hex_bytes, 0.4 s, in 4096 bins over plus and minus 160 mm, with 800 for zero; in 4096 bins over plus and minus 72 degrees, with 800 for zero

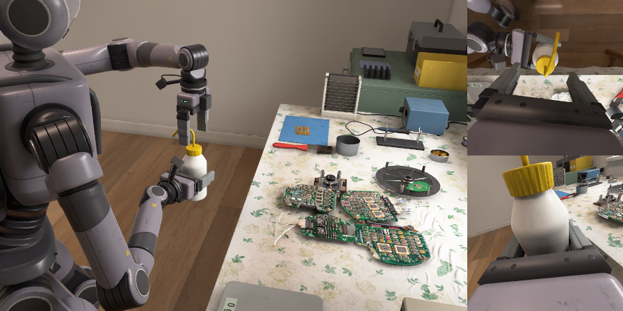R -85 641 1140, 48 9 87, 88 0 -48, 74. L -95 507 1119, -1 100 0, 40 0 92, 94. Camera 743, 1 46 89, 100 -3 0

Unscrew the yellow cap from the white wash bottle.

8008008008008008004587F47FD9B3800800800000
